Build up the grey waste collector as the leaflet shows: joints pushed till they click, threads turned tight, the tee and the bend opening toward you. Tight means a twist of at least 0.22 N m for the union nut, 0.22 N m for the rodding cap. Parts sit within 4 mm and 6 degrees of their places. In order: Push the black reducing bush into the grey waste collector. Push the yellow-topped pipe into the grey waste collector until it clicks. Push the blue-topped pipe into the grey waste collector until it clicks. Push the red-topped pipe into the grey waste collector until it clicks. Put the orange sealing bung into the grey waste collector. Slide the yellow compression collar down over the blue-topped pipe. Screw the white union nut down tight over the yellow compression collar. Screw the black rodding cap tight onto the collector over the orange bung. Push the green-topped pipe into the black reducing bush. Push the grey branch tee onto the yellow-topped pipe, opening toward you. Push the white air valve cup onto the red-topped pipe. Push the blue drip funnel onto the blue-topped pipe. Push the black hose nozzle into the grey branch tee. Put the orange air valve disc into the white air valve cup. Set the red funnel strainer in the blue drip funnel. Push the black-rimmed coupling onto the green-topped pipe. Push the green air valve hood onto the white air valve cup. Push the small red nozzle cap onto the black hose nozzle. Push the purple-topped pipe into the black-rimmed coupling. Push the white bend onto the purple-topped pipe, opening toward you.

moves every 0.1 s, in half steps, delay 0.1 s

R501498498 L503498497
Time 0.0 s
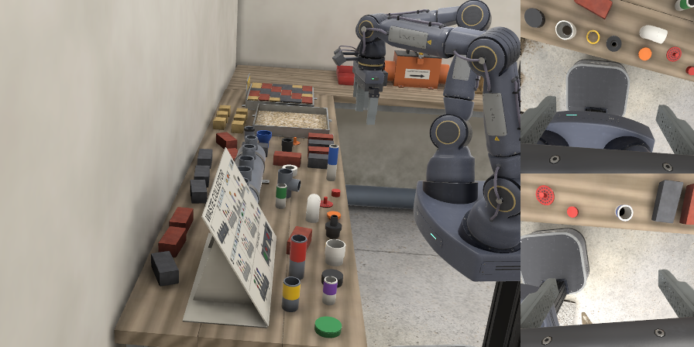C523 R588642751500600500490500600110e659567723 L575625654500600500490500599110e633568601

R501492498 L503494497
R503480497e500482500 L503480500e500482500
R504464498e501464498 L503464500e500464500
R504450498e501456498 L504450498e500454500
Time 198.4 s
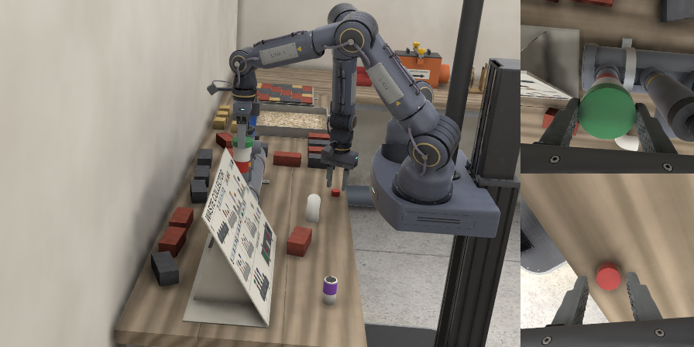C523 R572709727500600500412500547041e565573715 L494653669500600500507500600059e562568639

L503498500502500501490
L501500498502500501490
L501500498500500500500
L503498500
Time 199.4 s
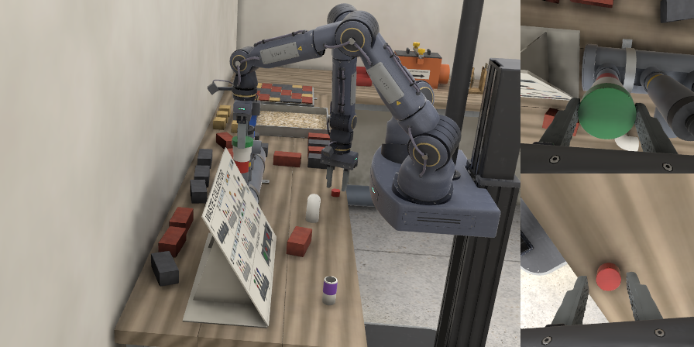C523 R572710727500600500412500548041e564575713 L494653669500600500507500600059e562568639

Re492520479 L501524498
R502500501 L501534498
R500500500 L503540500
L503540500
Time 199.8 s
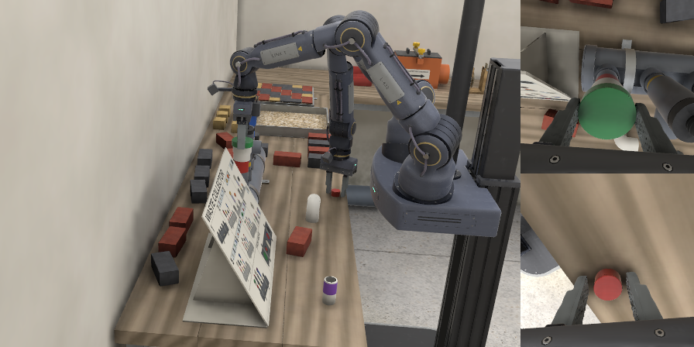C523 R572714727500600500412500548041e560581706 L494653669499600500507500600059e562568639

L503534500
L504512498
R500500500500500500460 L504494498500500497513
L504488498
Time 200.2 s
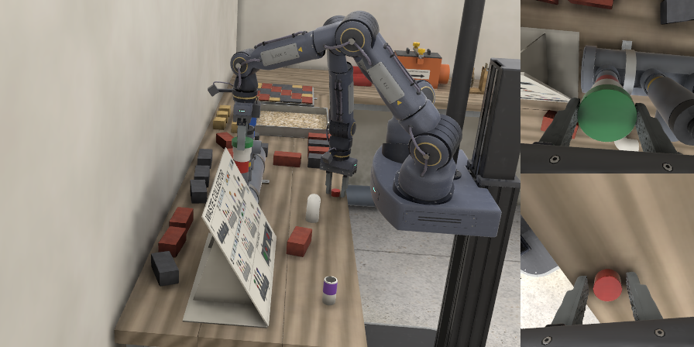C523 R572715727500600500412500548041e560581707 L494654669499600500507500600059e562568639

hold
hold
R503498500
hold
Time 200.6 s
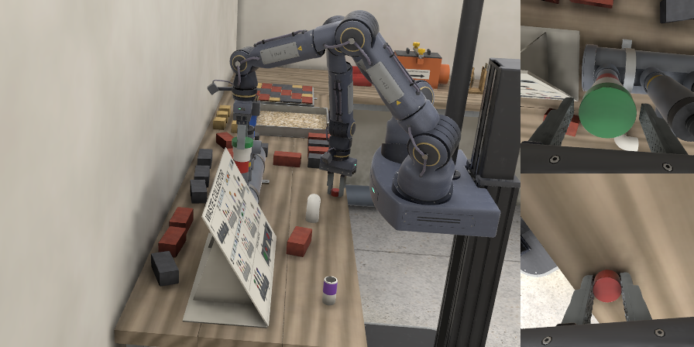C523 R571715727500600500412500548028e561581706 L494653669500600500507500600072e562567639

hold
hold
R503470500 L505470497
R501438498 L511446491
R494420495499504502500 L528450474
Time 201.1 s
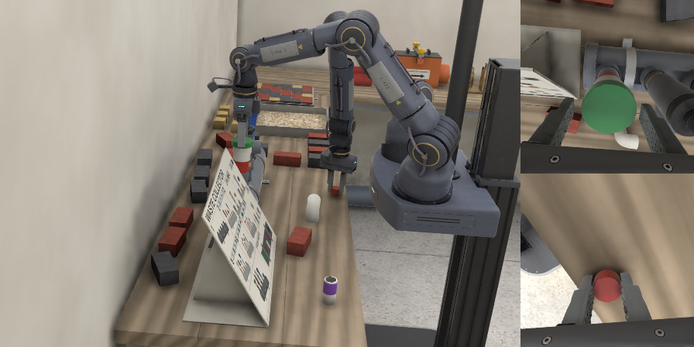C523 R571710727500600500412501547028e562578709 L495649668500600500507500600072e563567639

R484418494500508500500e582420679 L543472458
R473412492500510500500e594440668 L553488443500500500496
R458402481500514500500e596458621 L568506426
R440396471500518500500 L581524411500500500492
